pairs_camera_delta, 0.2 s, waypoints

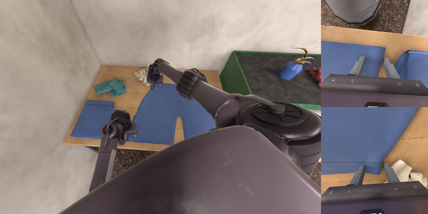R -35 -173 948, 2 21 98, -100 -5 3, 50. L -178 164 734, 0 54 84, -100 -5 3, 50. Base. Head -32 57. Camera 1509, 0 -54 -84

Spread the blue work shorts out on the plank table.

R: position x=+0 y=+1 z=+4 | L: position x=+0 y=+3 z=+3 | base forward=+0 left=+0 turn_left=+0.0
